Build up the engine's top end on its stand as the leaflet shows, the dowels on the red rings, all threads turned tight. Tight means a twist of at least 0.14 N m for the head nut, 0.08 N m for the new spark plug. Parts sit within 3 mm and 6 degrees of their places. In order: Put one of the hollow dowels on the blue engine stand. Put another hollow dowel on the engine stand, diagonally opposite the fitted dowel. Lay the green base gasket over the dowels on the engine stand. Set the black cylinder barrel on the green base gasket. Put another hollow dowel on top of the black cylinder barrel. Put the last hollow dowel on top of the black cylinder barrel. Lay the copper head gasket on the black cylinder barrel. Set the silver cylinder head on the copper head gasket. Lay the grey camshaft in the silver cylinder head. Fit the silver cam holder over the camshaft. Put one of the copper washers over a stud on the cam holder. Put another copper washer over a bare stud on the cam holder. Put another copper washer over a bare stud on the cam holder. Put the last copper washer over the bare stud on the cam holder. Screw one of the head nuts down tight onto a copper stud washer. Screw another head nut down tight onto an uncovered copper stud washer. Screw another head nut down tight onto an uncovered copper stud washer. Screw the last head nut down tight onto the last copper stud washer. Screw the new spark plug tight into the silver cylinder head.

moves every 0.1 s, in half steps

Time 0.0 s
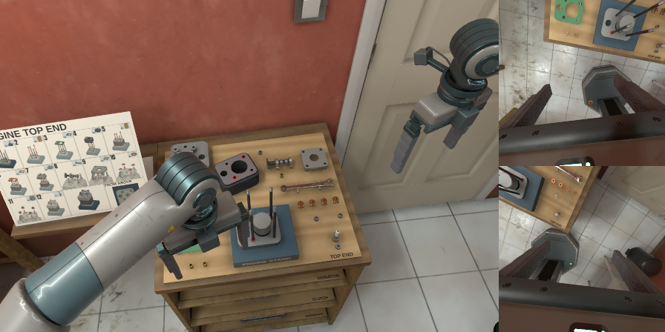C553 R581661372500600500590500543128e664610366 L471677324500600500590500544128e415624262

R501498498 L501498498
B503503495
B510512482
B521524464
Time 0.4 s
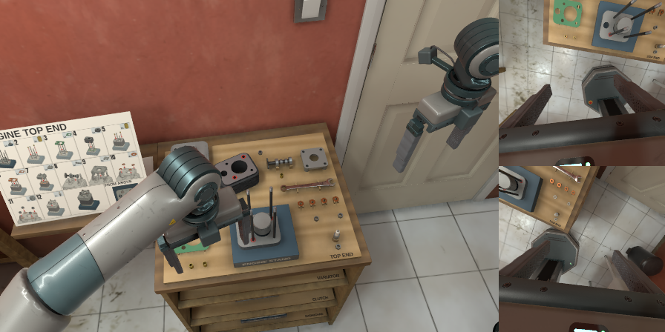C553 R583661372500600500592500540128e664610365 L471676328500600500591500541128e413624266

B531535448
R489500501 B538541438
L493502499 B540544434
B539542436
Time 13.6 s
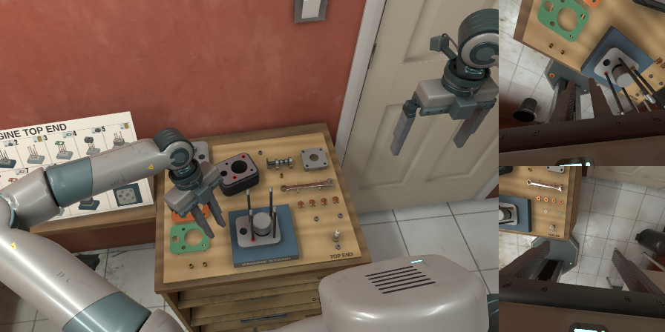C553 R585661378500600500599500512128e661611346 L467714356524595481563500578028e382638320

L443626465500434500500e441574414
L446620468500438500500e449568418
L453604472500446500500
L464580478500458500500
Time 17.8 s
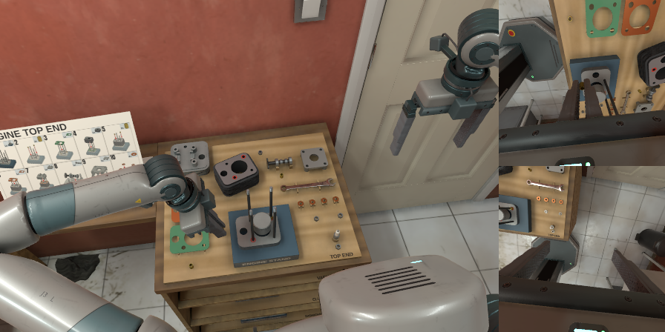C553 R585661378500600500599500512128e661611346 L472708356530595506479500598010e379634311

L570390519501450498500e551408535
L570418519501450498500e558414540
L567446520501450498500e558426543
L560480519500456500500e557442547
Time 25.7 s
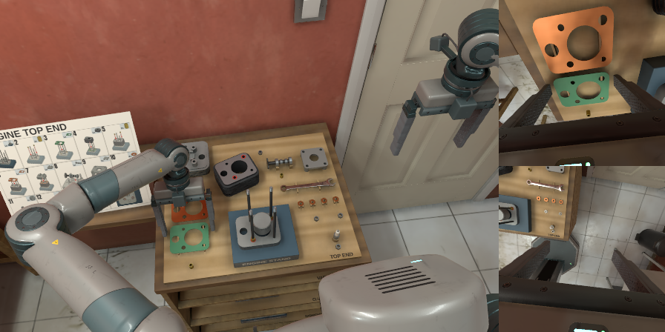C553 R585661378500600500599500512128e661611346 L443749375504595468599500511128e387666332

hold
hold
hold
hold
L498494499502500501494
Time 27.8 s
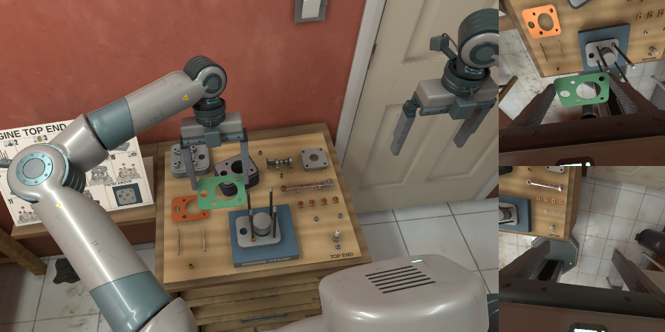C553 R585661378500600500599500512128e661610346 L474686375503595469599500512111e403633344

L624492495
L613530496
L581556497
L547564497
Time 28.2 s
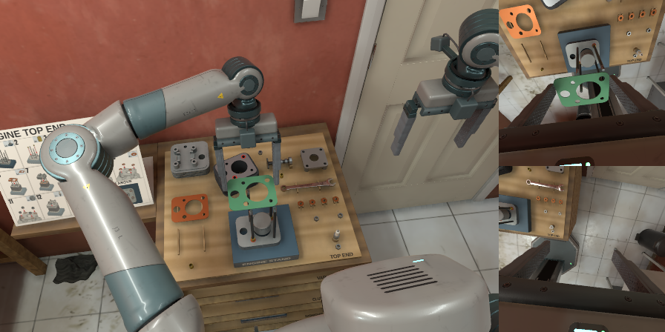C553 R585662379500600500599500512128e661610346 L491690375503595469599501512111e415631353

L518548497
L505528497
hold
hold
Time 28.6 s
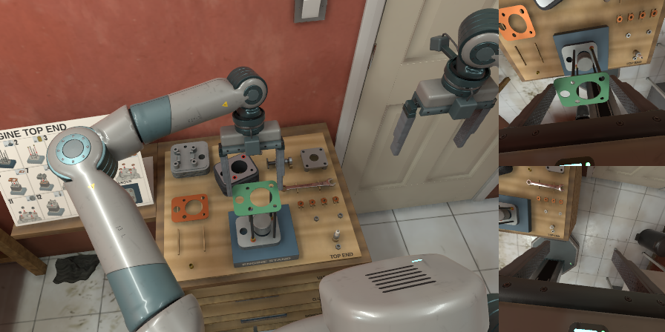C553 R585661378500600500599500512128e661610346 L492695375504595469599500512111e416635354

L500500497
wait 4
L497498497
hold
hold
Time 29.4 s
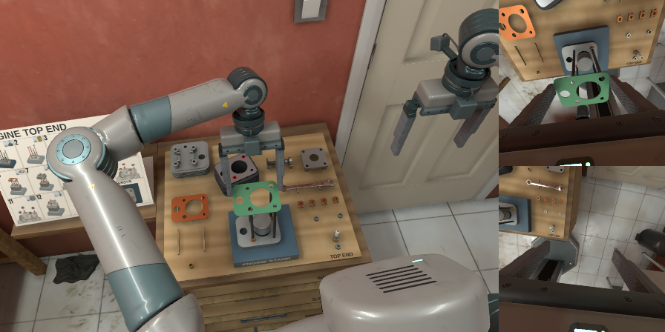C553 R585661379500600500599500512128e661610346 L492695375504595469599500512111e415635354

L498502496
L500506497498498499500
L500510497
L498516499
L498532499500500500500e499516504
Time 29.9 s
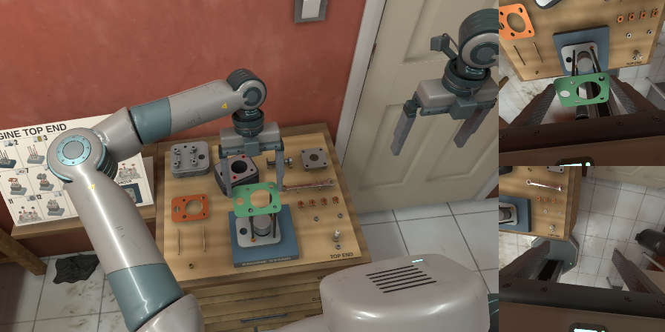C553 R585661378500600500599500512128e661610346 L492696374504595468599500513111e415636354

L498550499e502520507
L500574497
L500592497
L498604496
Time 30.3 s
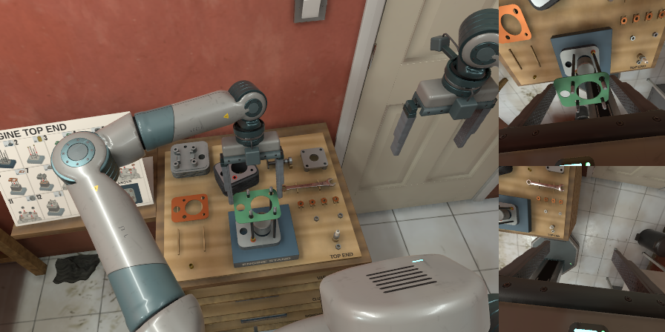C553 R585661378500600500599500512128e661610346 L492706375504595468599500513111e415640355

L497606497
L497594497
L500580497e499546507
L500570497e502538507
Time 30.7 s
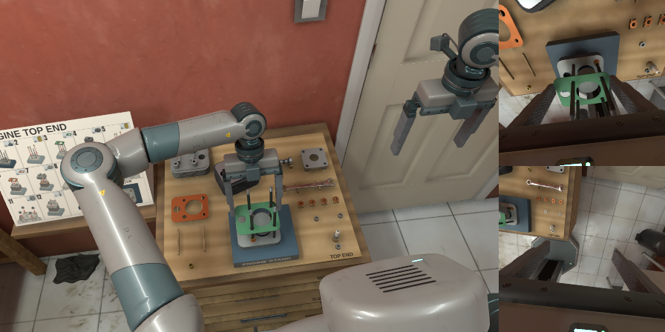C553 R585661379500600500599500512128e661610346 L492721375504595468599500513111e414650357

L500566497e506534508
L498562499
L498556499
L498548499
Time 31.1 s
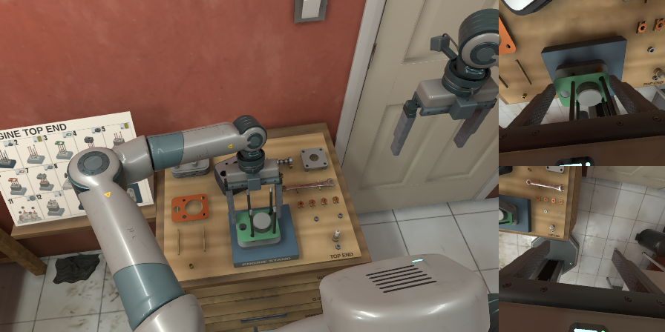C553 R585662378500600500599500512128e661610346 L492730374504595468599500513111e415655358

L500538497
L500524497
hold
hold
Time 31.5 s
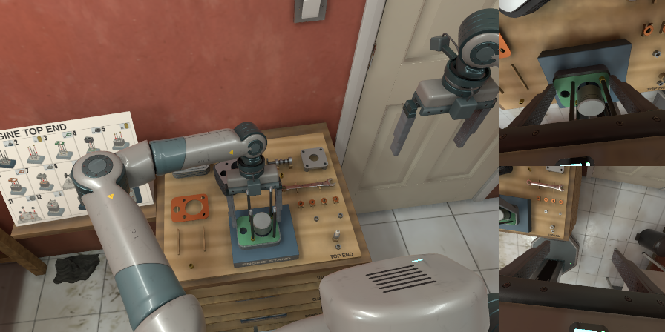C553 R585661378500600500599500512128e661610346 L492736375504595468599500513111e415658358

L497502497
hold
hold
L497502497500500500513
hold
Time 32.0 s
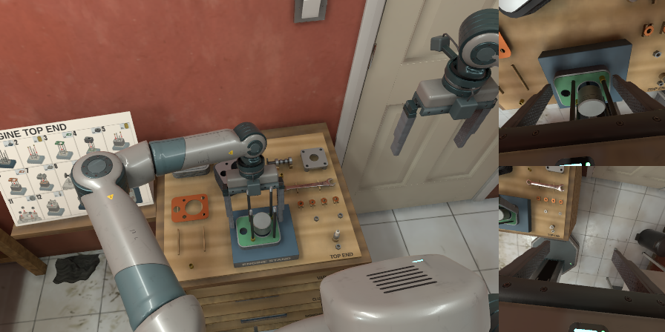C553 R585661378500600500599500512128e661610346 L492737374504595468599500513124e415658358

L500502497
hold
hold
hold
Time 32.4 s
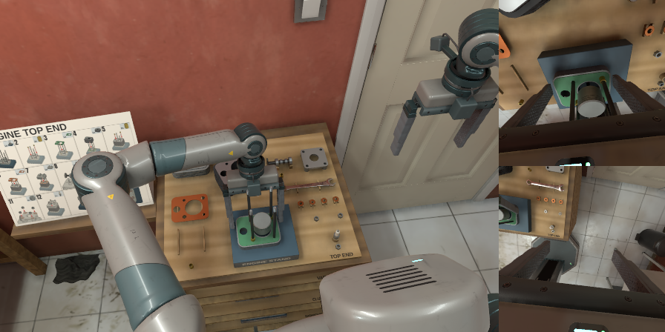C553 R585661378500600500599500512128e661610346 L492737374504595468599500513124e415658358

L500486497
L500464497
L498432499
L498398499e498442493
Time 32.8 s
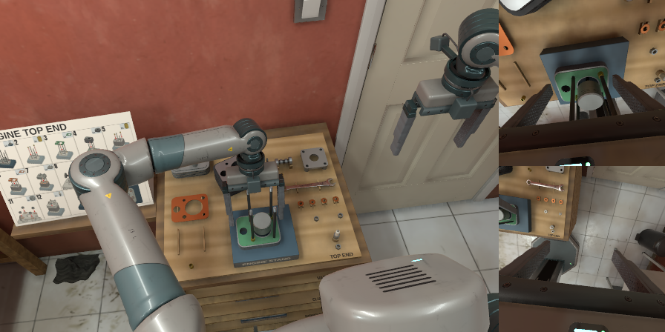C553 R585661379500600500599500512128e661610346 L492731374504595468599500513124e414656358

L498372499e504424493
L500356497
L498358506502488501490
L494370523504468501500
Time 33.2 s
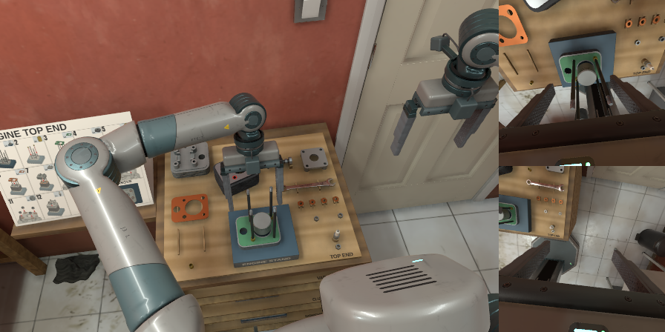C553 R585661378500600500599500512128e661610346 L492713375504595469599500514114e414644356

L486408548509440502500
L479462571512414505500e475468474
L474512588515396507500e472488477
L470550598517386511500e479500485
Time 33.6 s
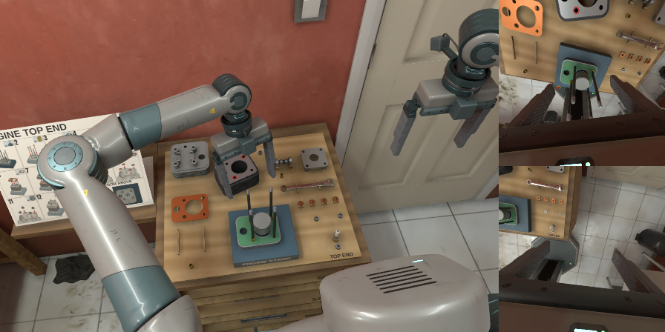C553 R585661378500600500599500512128e661610346 L489704386513597479583501556114e411637352

L468566601517382514500e488506493
L465574601514380517500e500508503
L463578600511380517500e514506512
L462578599507380519500
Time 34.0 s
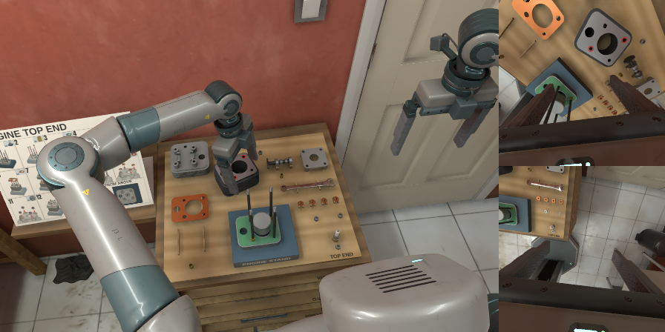C553 R585661378500600500599500512128e661610346 L484716401513599494533501594114e410638351

L462578596506382521500
L461576593503384521500
L466568581502396520500
L472554565500414516500
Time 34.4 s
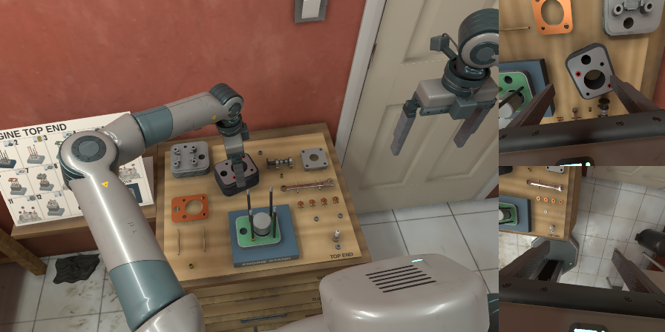C553 R585661379500600500599500512128e661610346 L478727416504600500474501597114e416640356

L481538544499440510500
L488522524501464506500
hold
hold
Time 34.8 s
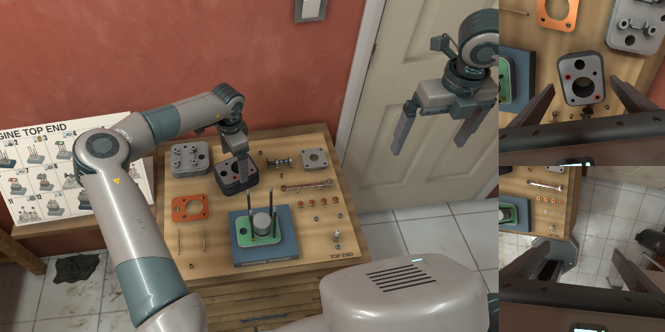C553 R585661379500600500599500512128e661610346 L476731420500600500455501589114e420642359

hold
hold
hold
L500512500
L500526500
